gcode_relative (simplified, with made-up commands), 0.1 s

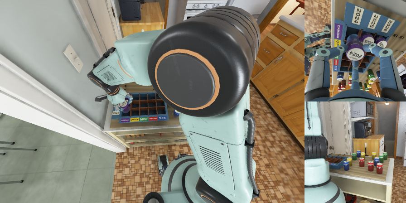R 357 353 168, 10 -6 -99, 96 -26 11, 41, tips 0 -28 146, 24 15 146, -25 15 146. Base. Head -4 58. Camera 41 206 683, 53 -4 -85, -7 -100 0

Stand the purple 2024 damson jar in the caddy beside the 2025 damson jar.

G91 G1 X-0.3 Y0.2 Z-5.9 A0.0 B0.0 C0.0 S26.5
